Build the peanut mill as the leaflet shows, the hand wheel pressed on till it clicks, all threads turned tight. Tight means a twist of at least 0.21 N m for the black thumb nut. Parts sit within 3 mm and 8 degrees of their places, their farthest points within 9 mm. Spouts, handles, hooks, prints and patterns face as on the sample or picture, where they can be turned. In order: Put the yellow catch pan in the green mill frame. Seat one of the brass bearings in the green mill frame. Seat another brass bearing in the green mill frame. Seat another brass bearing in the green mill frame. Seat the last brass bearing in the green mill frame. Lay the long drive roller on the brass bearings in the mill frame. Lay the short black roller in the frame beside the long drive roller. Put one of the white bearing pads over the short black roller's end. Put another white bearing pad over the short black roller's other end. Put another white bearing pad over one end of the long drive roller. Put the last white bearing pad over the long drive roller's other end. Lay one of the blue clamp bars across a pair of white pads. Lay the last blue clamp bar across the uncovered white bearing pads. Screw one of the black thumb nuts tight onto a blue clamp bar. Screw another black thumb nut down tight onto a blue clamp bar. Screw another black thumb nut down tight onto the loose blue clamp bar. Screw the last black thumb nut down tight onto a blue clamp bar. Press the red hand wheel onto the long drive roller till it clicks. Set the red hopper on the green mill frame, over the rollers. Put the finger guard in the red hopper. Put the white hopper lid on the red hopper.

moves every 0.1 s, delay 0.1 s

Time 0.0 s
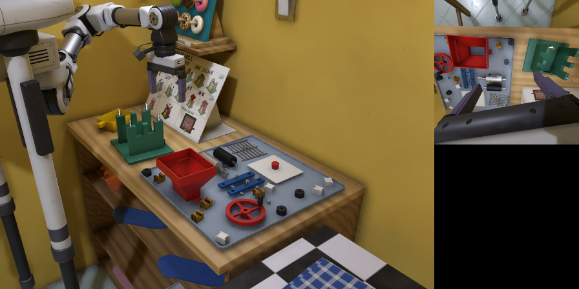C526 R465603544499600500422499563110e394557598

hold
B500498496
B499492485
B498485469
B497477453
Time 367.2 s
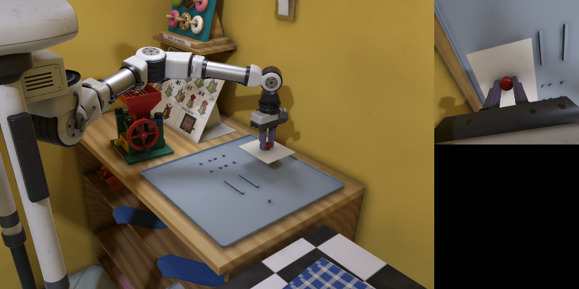C526 R541646548499600500418500442024e454579548

R458462513500501501500
R458462513
R458462514
R459462514499501500500
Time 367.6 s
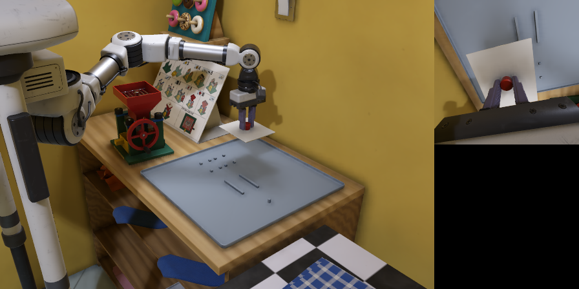C526 R524630553499600501418500443024e437569553

R458462513499502500500
R458463513
R458464513500501501500
R456466514500501501500
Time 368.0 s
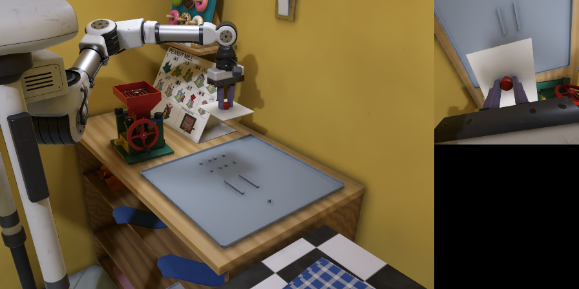C526 R507615559500600500417500445024e419560555

R454470515e459498499
R451475516500501500500e456504499
R449480517500502500500
R447485517
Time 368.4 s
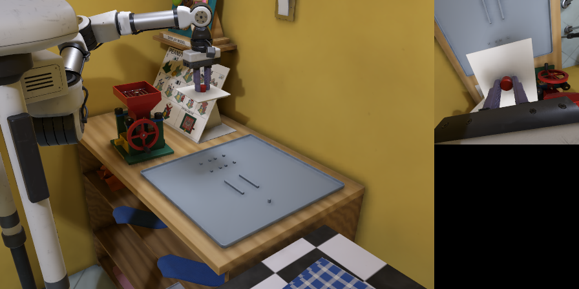C526 R488603565500600500416500446024e402558554

R446490517500501501500
R446494517
R446496518500501501500
R445497518e457497481
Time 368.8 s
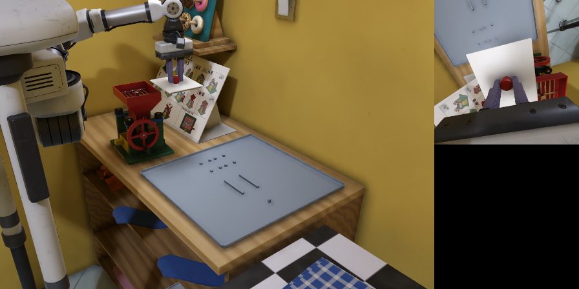C526 R466599572499600500415500447024e383558550

R445497518500501500500
R446497517500501500500
R449499516
R460504513500501501500
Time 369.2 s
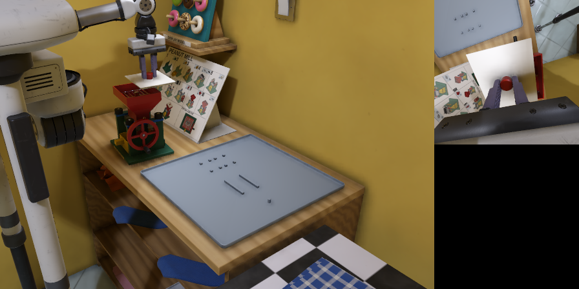C526 R444598579500600500414500449024e366559543

R472509509
R487509504
R496506502
R500503500
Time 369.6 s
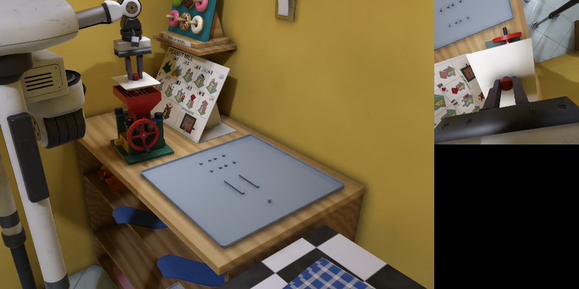C526 R434601582499600500414499450024e358562539

hold
R500501500
hold
hold
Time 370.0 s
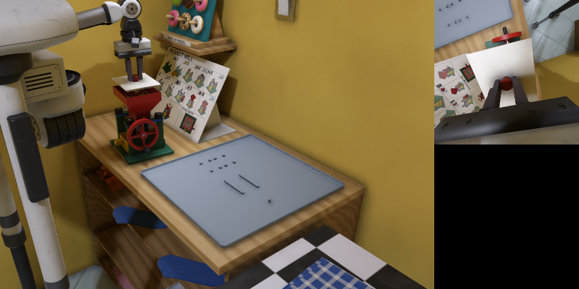C526 R434602582499600500414499449024e358563539

hold
R500506499499500499500
R500511499
R500512499
R500509500
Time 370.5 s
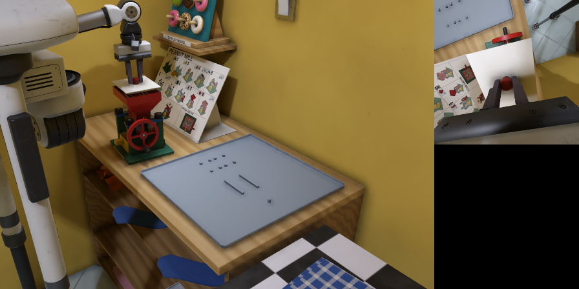C526 R434605582500600499414499449024e357564539

R500507500
R500507500
hold
hold
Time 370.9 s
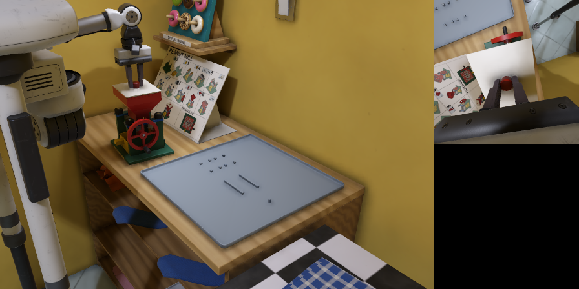C526 R434608582500600499414499449024e357566539

hold
R500500500499500500512
hold
hold
hold
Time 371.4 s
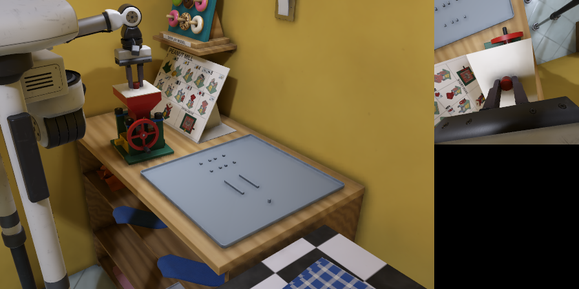C526 R434608582500600499414499449024e357566539

hold
hold
R500494500
R500482500
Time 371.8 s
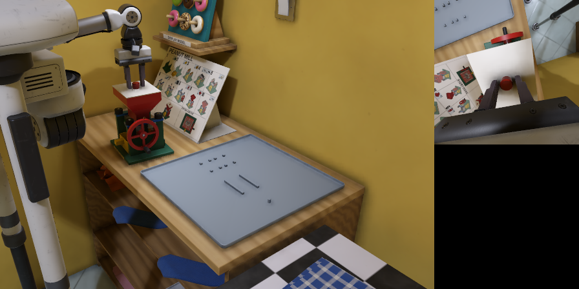C526 R434608582500600499414499449036e357566539

R499472495
R496468486
R492472476
R488478466
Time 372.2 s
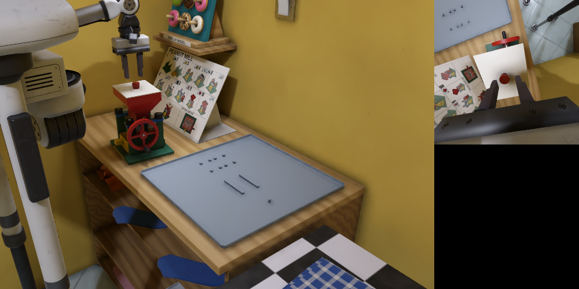C526 R433597579500600499414499449036e357562538

R488485466
R491490473500500500500
R495495484
R498498493
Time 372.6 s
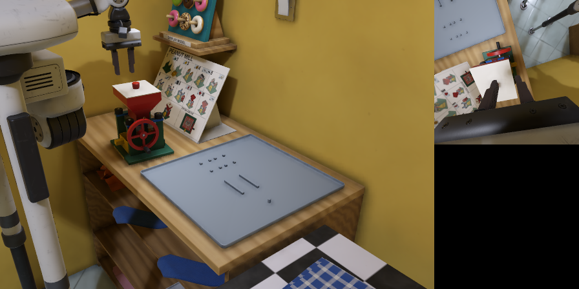C526 R428591566500600500414500450036e351558531

hold
hold
hold
hold
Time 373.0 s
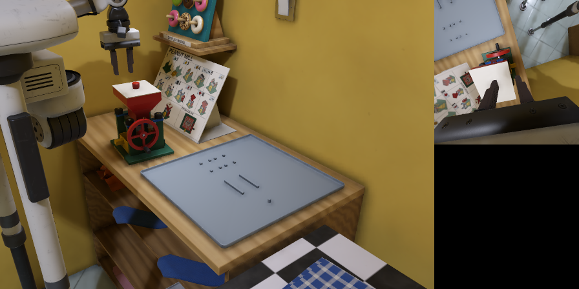C526 R428591566500600499414499449036e350558530

hold
hold
hold
hold
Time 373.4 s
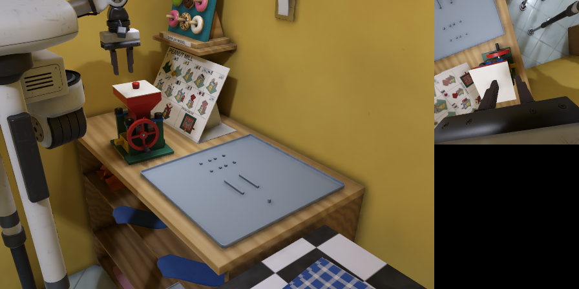C526 R428591566500600499414499450036e350558530

done
